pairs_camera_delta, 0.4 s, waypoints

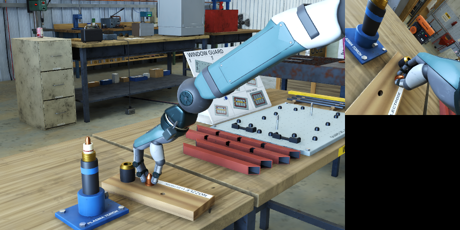R -53 146 934, 1 97 26, -83 -14 54, 10, tips 15 34 124, 21 60 125, 4 59 126. Camera 420, 0 -97 -25

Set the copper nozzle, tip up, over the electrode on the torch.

position x=-1 y=-24 z=-7 grip=-10 thumb thumb_x=+1 thumb_y=+7 thumb_z=-1 index index_x=-1 index_y=-4 index_z=-1 middle middle_x=+1 middle_y=-2 middle_z=-1
